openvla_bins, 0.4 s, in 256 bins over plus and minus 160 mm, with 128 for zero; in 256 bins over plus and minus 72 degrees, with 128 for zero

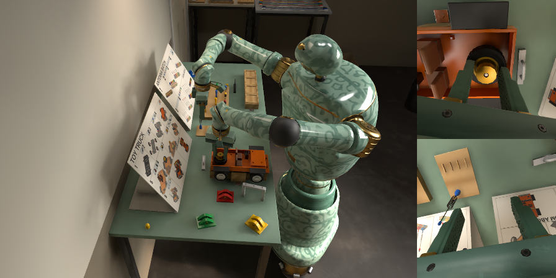R -25 -124 1410, -1 75 66, -6 66 -75, 64. L 48 63 1299, 1 75 67, -95 -21 24, 33. Base. Camera 1017, 0 -75 -66

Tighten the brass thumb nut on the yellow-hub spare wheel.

128 128 128 128 128 128 149 128 129 128 128 128 128 0 128 128 128
